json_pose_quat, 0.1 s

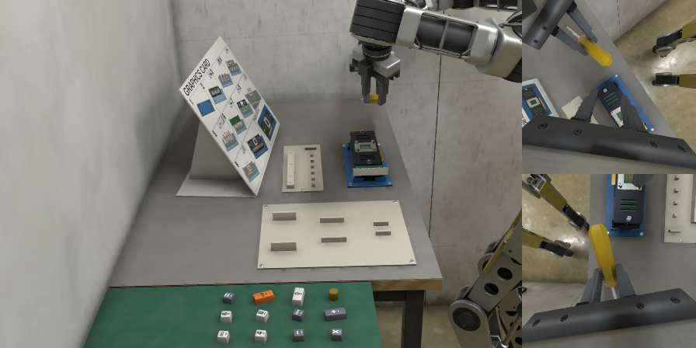R 457 0 99, -19 30 -93, 69 71 8, 25. L 402 112 156, 16 -26 -95, -94 27 -23, 42. Base. Camera -238 1463 722, 53 -71 -46, -82 -57 -7
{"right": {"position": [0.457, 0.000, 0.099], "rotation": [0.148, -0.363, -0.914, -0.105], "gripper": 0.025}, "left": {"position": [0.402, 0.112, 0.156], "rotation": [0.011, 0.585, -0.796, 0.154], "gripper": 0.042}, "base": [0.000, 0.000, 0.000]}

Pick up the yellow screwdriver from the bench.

{"right": {"position": [0.458, 0.023, 0.106], "rotation": [0.208, -0.395, -0.884, -0.138], "gripper": 0.000}, "left": {"position": [0.407, 0.117, 0.178], "rotation": [0.026, 0.613, -0.760, 0.214]}}
